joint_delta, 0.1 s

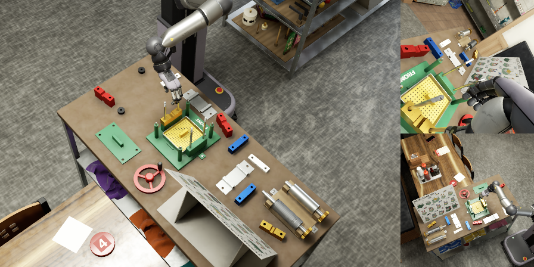R joints 123 4 -84 100 -83 81 73, 384 -503 213, 1 -10 -99, 100 -1 1, 46, tips 13 10 104, 18 69 105, 3 68 105, -10 69 102. Torso joints 765. Base. Camera 1208 -1227 1646, -37 40 -84, 67 74 6

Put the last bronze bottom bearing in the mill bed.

R499458467475485464643500t500500499i500500500m500500500r500500500 B500500500
